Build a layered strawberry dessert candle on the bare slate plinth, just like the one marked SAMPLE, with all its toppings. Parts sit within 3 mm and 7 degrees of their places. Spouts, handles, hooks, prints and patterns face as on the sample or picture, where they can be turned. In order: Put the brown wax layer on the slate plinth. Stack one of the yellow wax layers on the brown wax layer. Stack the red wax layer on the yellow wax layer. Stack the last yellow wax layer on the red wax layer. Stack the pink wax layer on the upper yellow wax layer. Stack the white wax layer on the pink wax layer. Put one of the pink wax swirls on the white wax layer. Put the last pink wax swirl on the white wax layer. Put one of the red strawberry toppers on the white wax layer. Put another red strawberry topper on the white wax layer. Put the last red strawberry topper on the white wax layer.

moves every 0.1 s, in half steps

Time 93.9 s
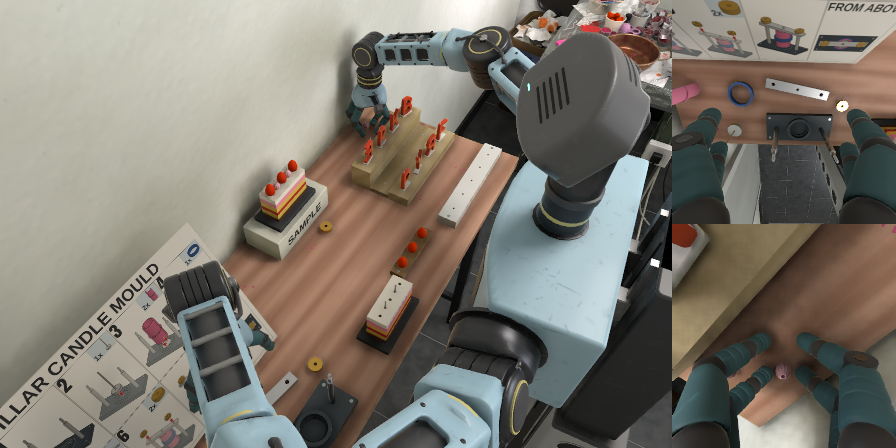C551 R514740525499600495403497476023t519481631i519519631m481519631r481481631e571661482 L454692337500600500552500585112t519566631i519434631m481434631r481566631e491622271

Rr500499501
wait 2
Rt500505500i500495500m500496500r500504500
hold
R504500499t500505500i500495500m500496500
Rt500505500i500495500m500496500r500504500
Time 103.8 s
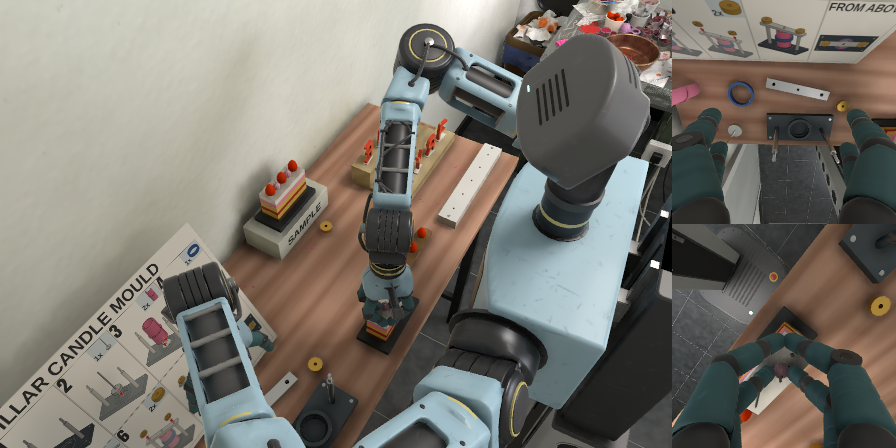C551 R514720377501600493401500486000t519494630i519507630m481510631r481483631e533638450 L454692336500600500552500585112t519566631i519434631m481434631r481566631e491622271

Rt500490501i500509501m500506500r500499500
Rt500486501i500513501m500509500r500497500
Rt500489501m500509500
Rm500505500
Rt500499500i500502500
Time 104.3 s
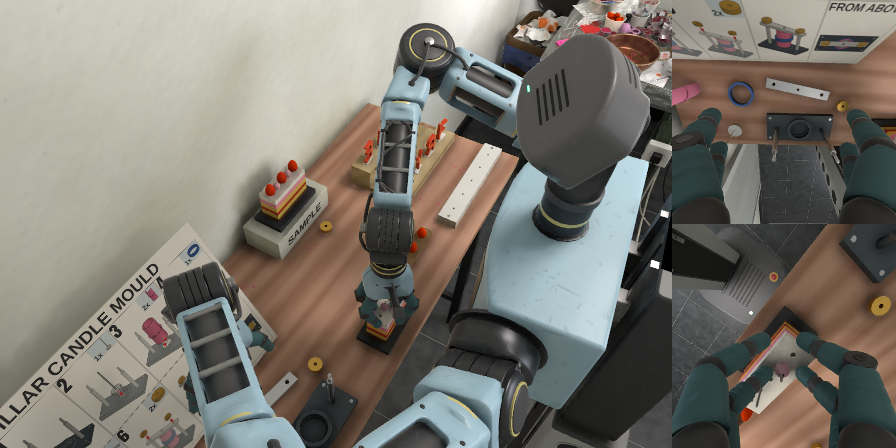C551 R515719377501600493401500486023t519480631i519520631m481519631r481480631e533638450 L454692336500600500552500585112t519566631i519434631m481434631r481566631e491622271

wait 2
R502496500
R502494500
R502488500
R502480502
R503466508500502500500
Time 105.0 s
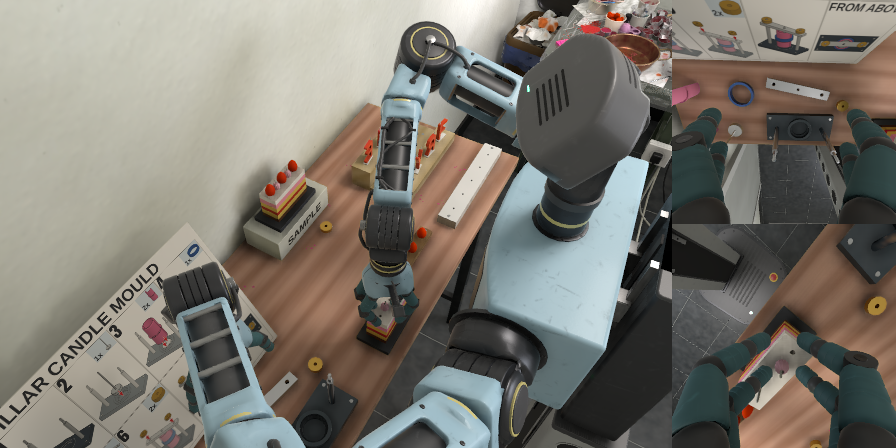C551 R514718377501600493401500486023t519480631i519520631m481519631r481480631e533637450 L454692336500600500552500585112t519566631i519434631m481434631r481566631e491622271

R503454518500506500500e519476515
R505448538500512500500e534470535
R506450560500520500500
R509460590498530500500
R510472614498538500500
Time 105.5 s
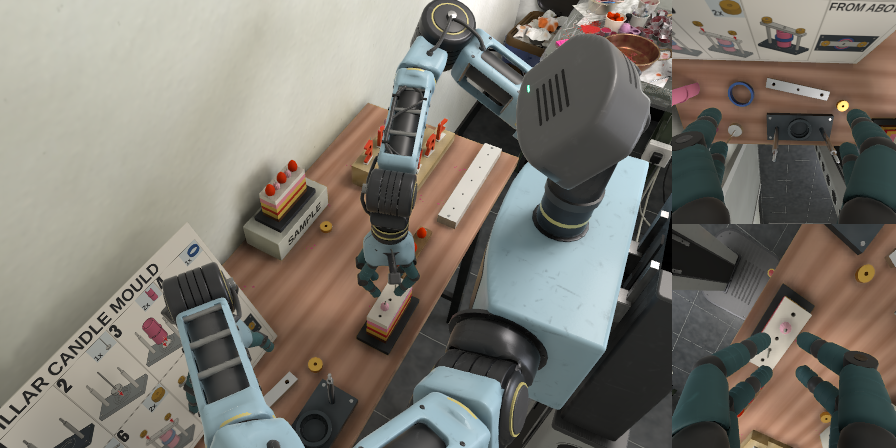C551 R515708388499600492400499499023t519480631i519520631m481519631r481480631e541632458 L454693336500600500552500585112t519566631i519434631m481434631r481566631e491622271

R510482630498544498500
R512490640498548498500e617508587
R513492644500550500500
R513494644500550500500
R513494644500550500500
